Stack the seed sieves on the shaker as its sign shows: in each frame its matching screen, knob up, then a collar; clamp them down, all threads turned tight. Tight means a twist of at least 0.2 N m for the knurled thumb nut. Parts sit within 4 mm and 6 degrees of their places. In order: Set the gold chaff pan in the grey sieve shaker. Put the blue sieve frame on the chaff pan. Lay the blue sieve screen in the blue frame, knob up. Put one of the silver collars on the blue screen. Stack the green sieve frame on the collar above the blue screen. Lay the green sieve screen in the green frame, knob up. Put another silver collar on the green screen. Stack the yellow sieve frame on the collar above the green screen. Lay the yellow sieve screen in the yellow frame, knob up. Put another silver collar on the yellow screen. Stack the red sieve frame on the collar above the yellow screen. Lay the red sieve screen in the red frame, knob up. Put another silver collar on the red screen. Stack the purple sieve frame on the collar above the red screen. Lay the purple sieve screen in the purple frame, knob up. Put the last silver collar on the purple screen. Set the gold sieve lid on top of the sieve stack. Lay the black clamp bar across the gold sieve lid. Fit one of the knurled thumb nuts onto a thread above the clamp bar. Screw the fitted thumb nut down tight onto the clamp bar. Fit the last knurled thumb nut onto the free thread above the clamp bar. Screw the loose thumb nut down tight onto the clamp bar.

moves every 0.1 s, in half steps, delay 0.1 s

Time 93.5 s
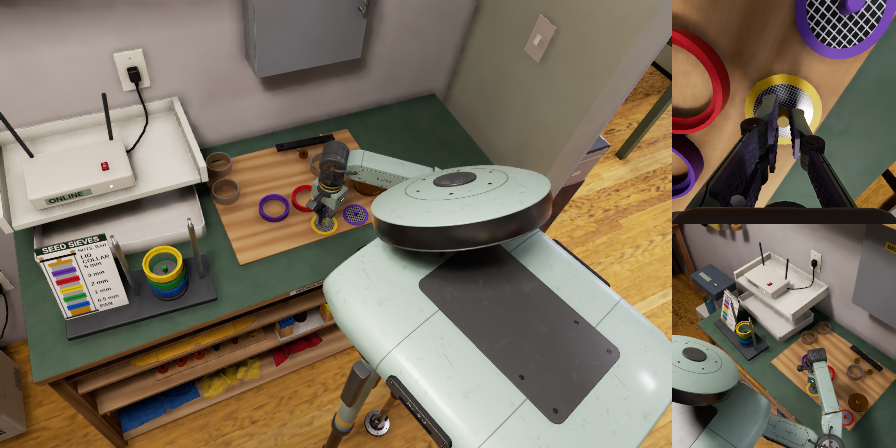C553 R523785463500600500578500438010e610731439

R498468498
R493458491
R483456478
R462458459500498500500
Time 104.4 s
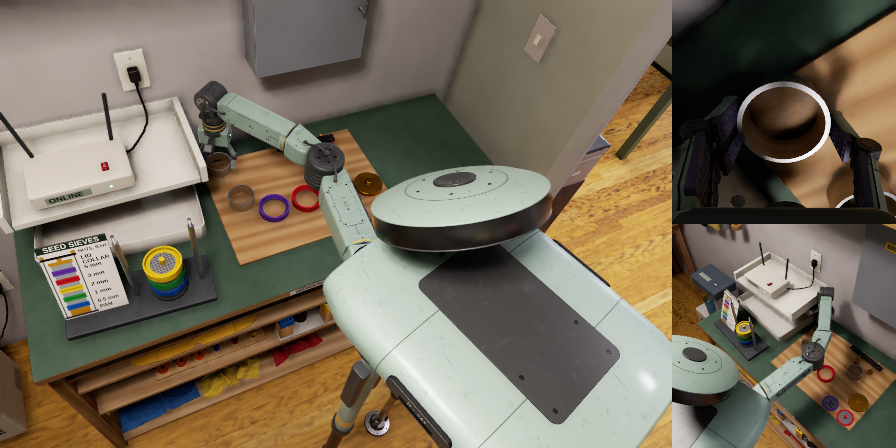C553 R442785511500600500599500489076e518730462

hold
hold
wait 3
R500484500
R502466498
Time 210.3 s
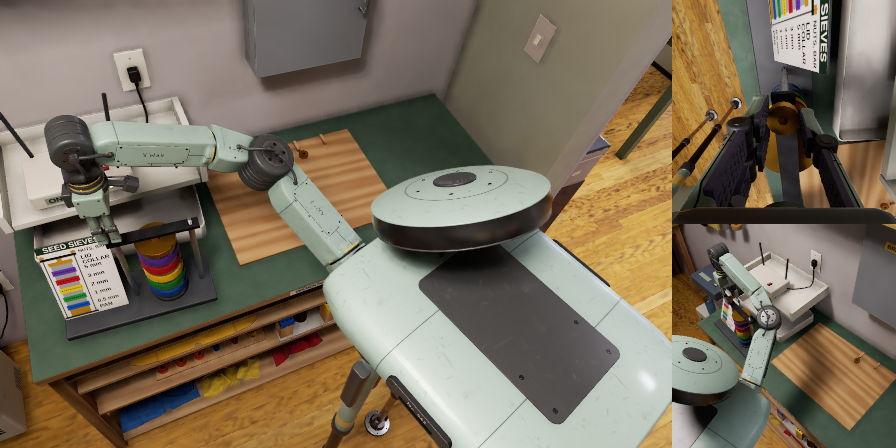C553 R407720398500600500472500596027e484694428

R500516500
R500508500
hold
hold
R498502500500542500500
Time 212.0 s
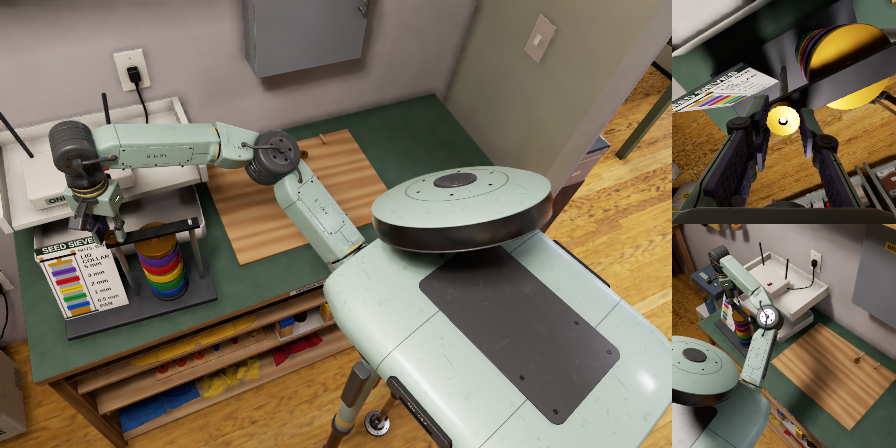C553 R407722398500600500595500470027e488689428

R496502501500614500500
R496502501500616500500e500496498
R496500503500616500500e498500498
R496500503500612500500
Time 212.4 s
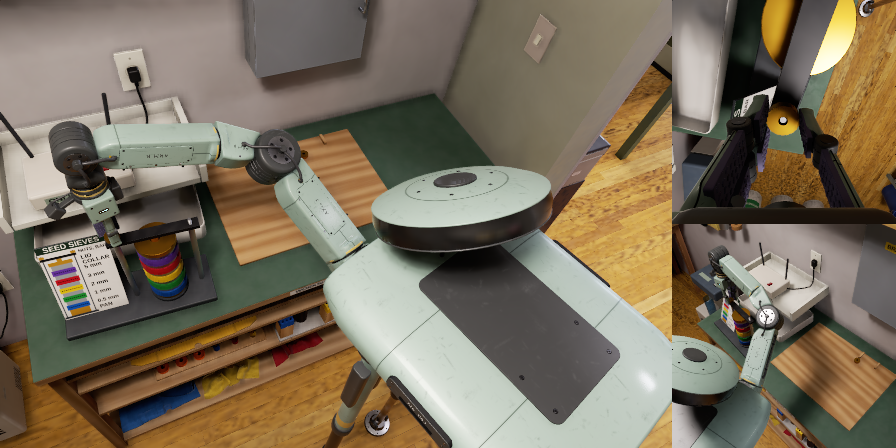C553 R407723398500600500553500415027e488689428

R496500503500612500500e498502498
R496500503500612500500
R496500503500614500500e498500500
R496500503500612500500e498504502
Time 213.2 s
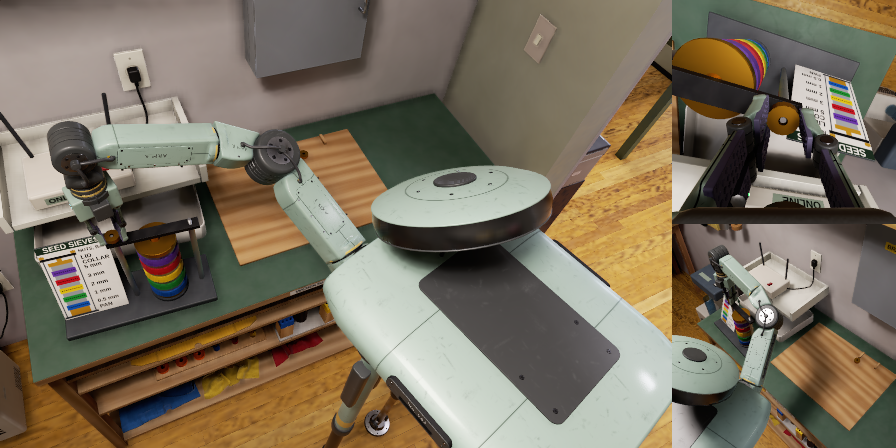C553 R407723398500600500416500446027e487689428

R498500502502612500500e500502500
R498500502502612500500
R498500502500612500500
R498500502500612500500
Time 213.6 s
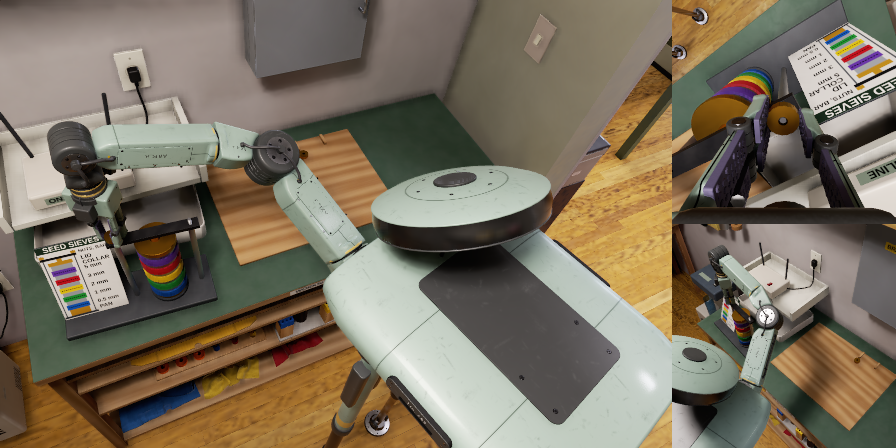C553 R407723398500600500405500532027e488688427

R498500502500608500500e507484493
R498500500500570500500
hold
hold
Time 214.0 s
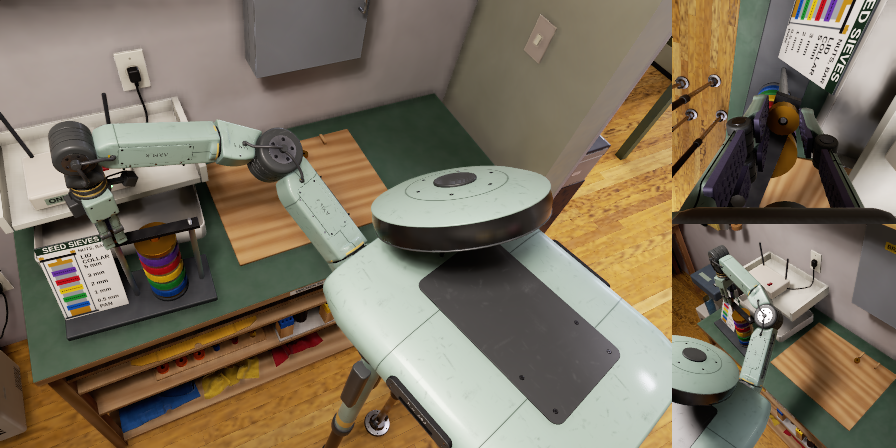C553 R407723398500600500439500579027e489686426

hold
R498500500500500500511
hold
hold
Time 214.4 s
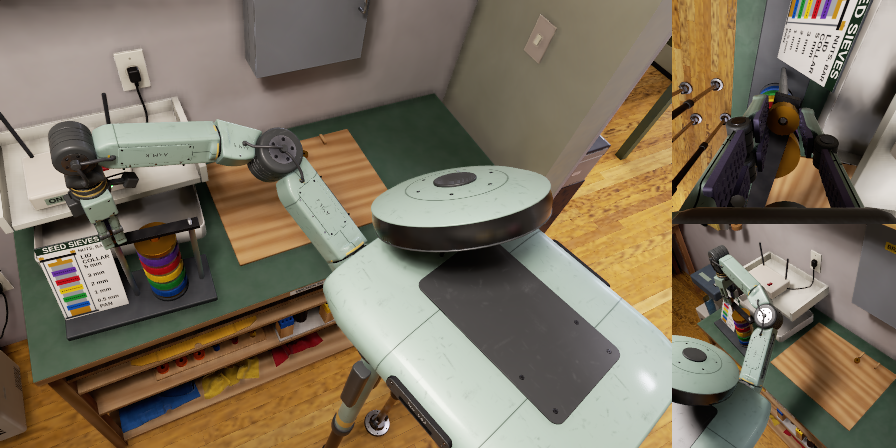C553 R406723398500600500441500581032e489686426

hold
hold
hold
R500500500500476500500
R502500500500434500500
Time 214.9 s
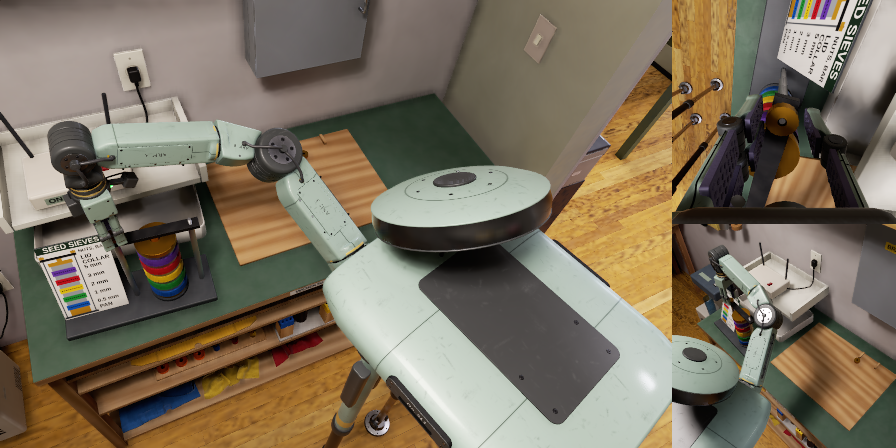C553 R406723398500600500441500581038e489686426

R500500500500402500500
R500500500500388500500
R500500500500388500500
R500500500500388500500
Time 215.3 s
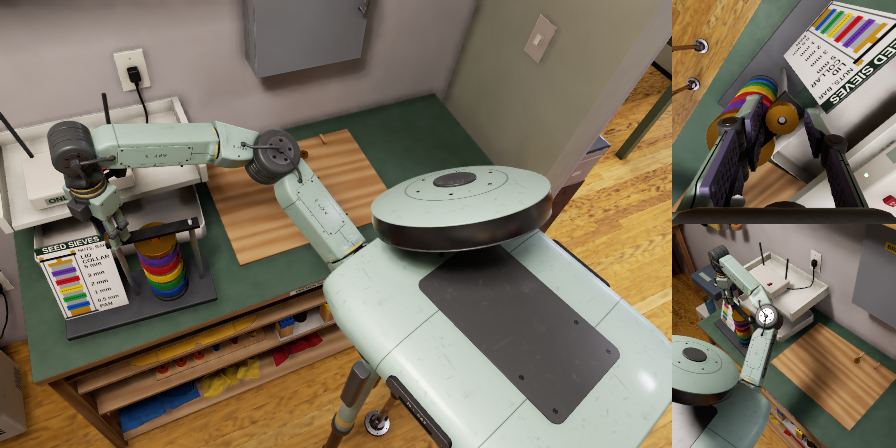C553 R406723398500600500403500524038e487690428

R500500500500390500500
R500502500500388500500
R500502500500388500500
R500500500500388500500
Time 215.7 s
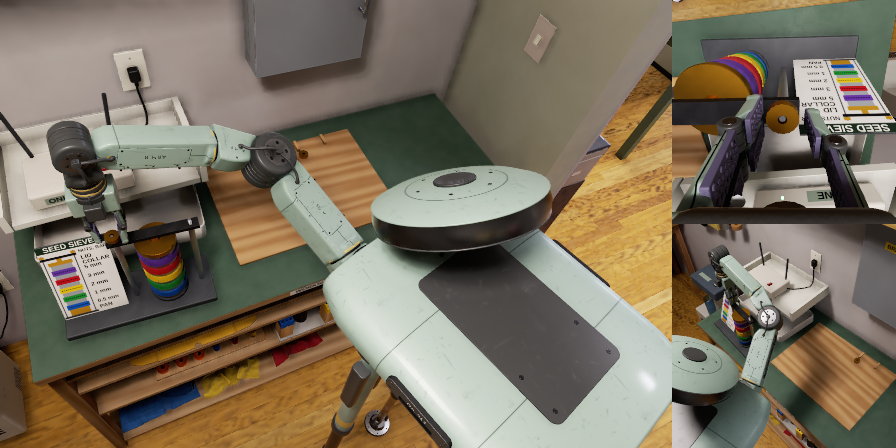C553 R406723398500600500410500457038e486693429

R500500500500390502500
R500500500500388502500
R500500500500386500500
R500500500500386500500
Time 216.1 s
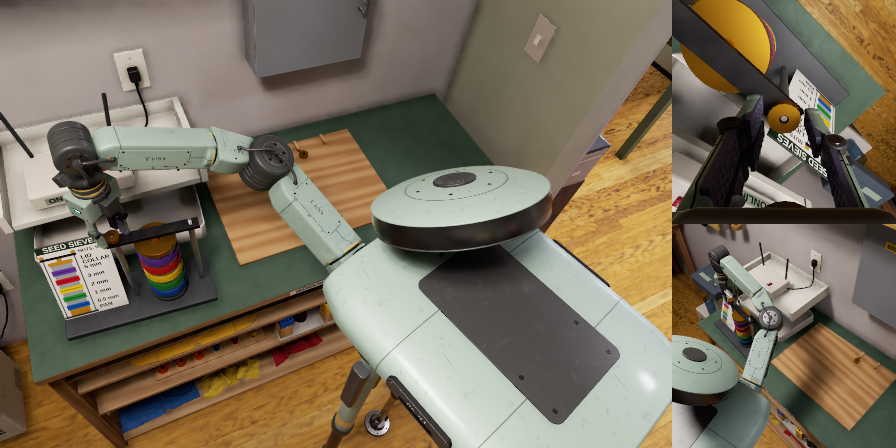C553 R407723398500600500476500403038e484696430

R500500500500388500500
R500500500500386500500
R500500500500388500500
R500500500500388500500e500500500
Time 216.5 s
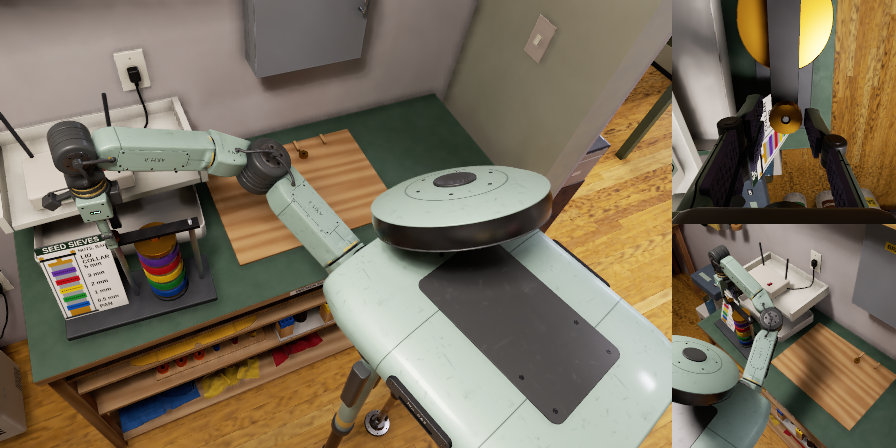C553 R406723398500600500544500410038e483699430

R500500500500390500500
R500500500500386500500
R500500500500386500500
R500502500500388500500e508492501
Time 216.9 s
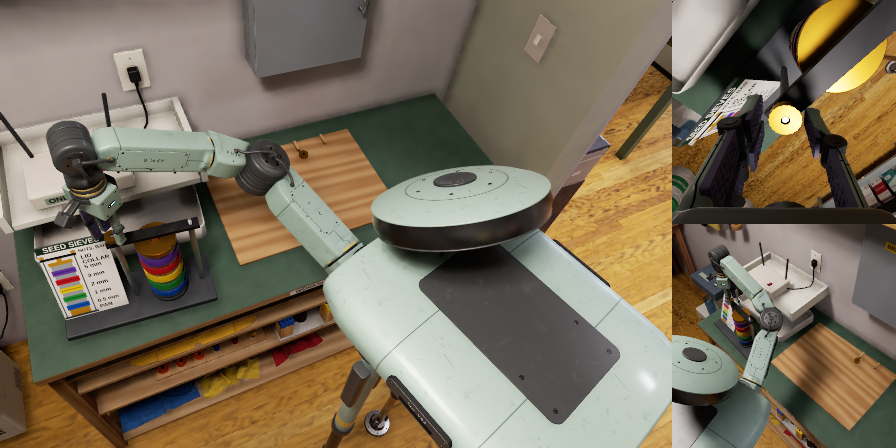C553 R407722398500600500595500468038e482699430

R500500500500388502500
R500498500500390502500
R500500500500388500500
R500502500500388500500e500496498
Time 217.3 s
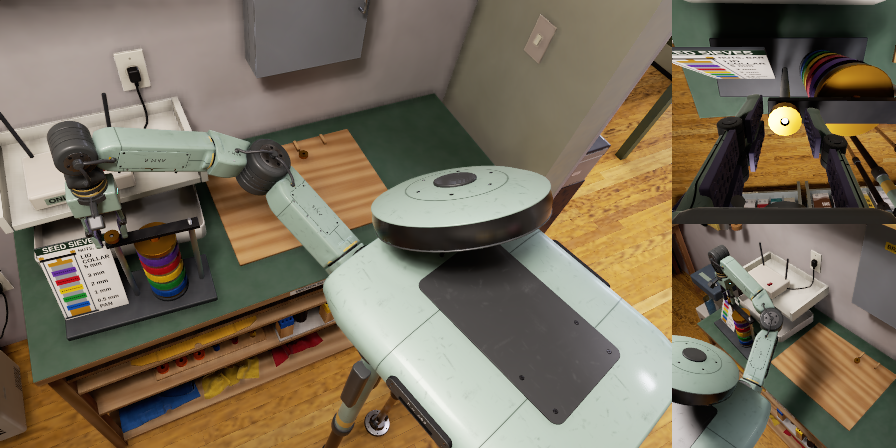C553 R407722398500600500590500544038e482699430

R500500500500388500500
R500498500500388500500
R500500500500388500500
R500502500500386500500
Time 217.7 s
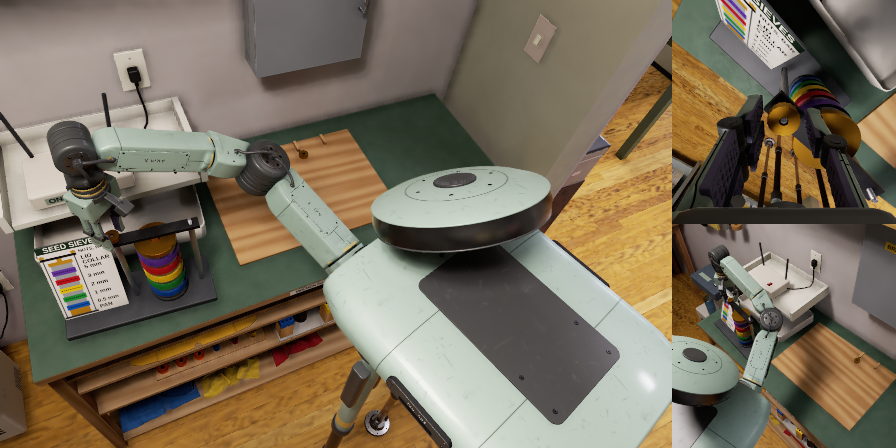C553 R407723398500600500522500598038e482700430

R500500500500412500500
R500500500500452500500
hold
hold
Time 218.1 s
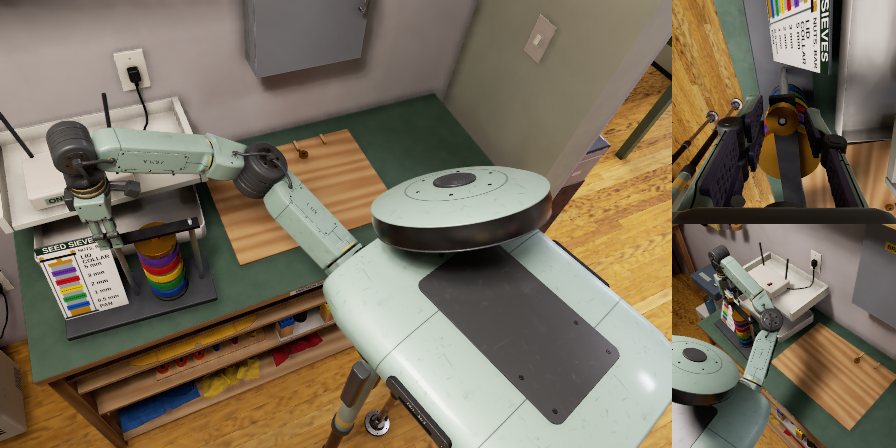C553 R406723398500600500472500596038e481702430

R500500500500500500480
hold
hold
hold
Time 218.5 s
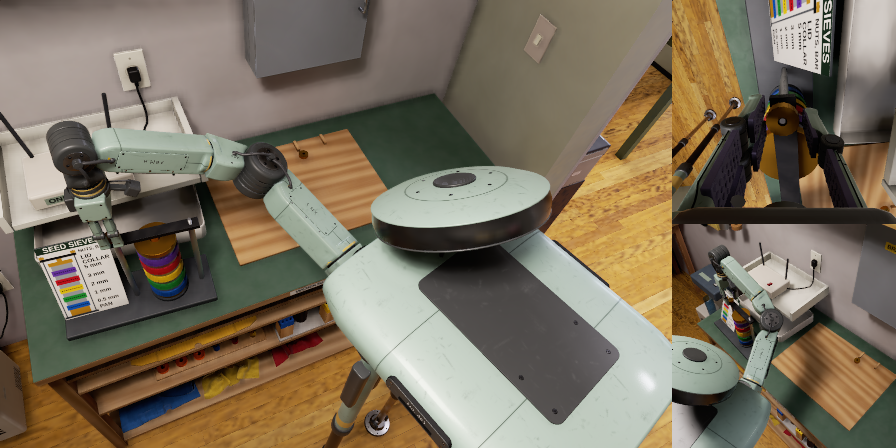C553 R407723398500600500471501596029e481702430

hold
hold
hold
hold
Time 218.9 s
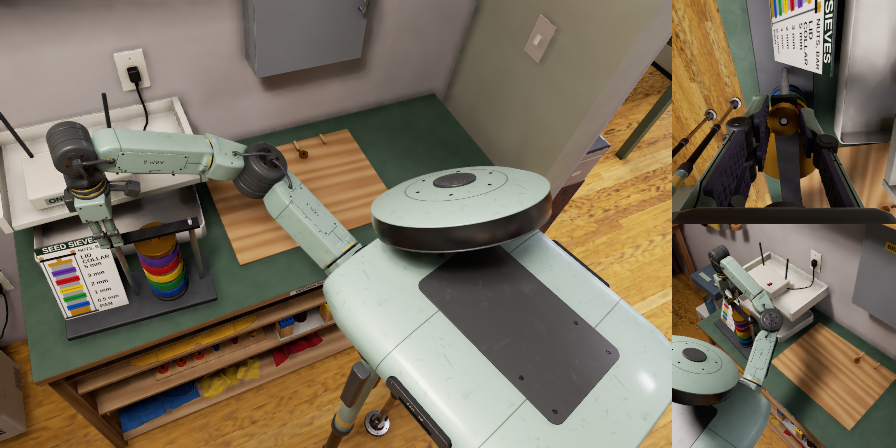C553 R407723398500600500471501596027e481702430

R500500502502526500500
R500500502502568500500
R500500502500600500500
R500500502500612500500
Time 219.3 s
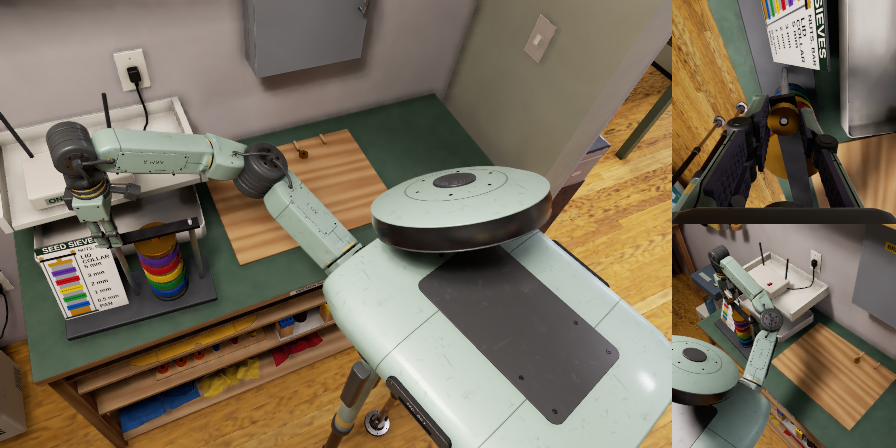C553 R407723398500600500500500600027e482700430

R500500502502614500500
R500500500502612500500
R500500500500614500500
R498500500500614500500
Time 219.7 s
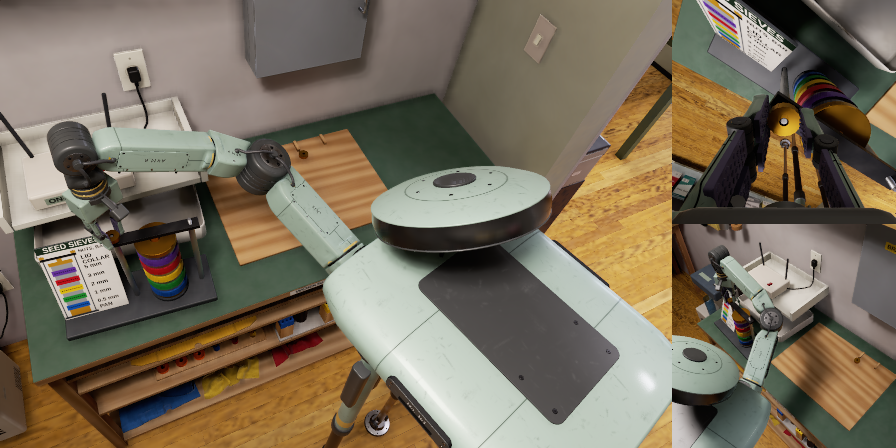C553 R407723398500600500572500569027e483698430

R498500500500612500500
R498500500500612500500
R498500500500610500500
R498500500500614500500e509476495
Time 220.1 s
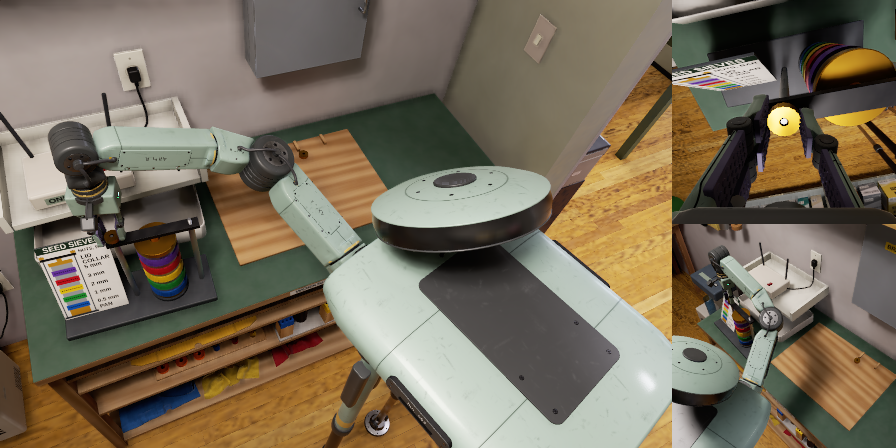C553 R407723398500600500600500508027e485695430

R498500500500614500500
R498500500500614500500
R496500501500614500500
R496500501500614500500
